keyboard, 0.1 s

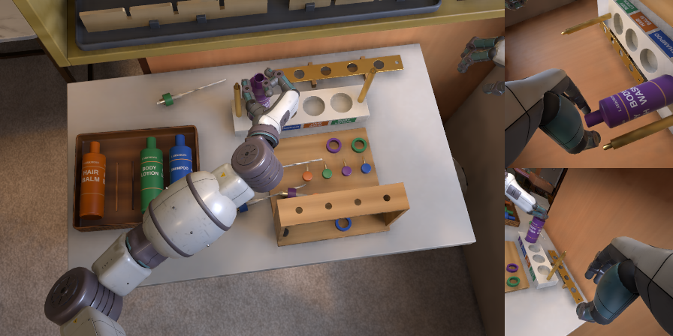R 485 925 541, -23 95 20, -72 -31 62, 50, tips 21 23 153, 30 93 155, 6 93 154. L 13 984 565, -45 26 85, -88 0 -47, 22, tips 22 -29 153, 23 -88 155, 9 -55 88. Base. Camera 1195, 0 94 34, 100 0 0

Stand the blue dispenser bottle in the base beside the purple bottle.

L> x2 middle 0 0 1
